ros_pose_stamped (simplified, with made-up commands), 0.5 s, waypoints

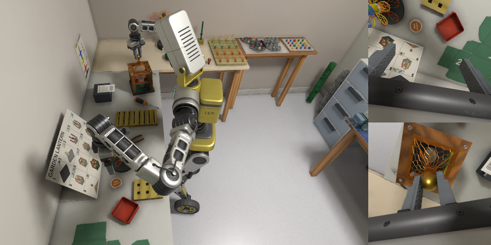R 396 -442 1066, -5 5 -100, 61 79 1, 25. L 335 397 1140, 0 0 -100, -33 94 0, 110. Base. Camera 54 853 1925, 0 -65 -76, -100 -6 5
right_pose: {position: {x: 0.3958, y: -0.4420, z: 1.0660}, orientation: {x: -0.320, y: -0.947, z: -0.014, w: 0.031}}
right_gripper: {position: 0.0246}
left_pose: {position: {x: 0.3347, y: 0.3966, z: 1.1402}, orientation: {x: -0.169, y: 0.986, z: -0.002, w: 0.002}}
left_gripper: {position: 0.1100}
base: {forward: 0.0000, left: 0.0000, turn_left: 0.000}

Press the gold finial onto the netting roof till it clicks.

right_pose: {position: {x: 0.3955, y: -0.4415, z: 1.0658}, orientation: {x: -0.320, y: -0.947, z: -0.004, w: 0.002}}
right_gripper: {position: 0.0159}
left_pose: {position: {x: 0.3346, y: 0.3964, z: 1.1400}, orientation: {x: -0.169, y: 0.986, z: -0.002, w: 0.002}}
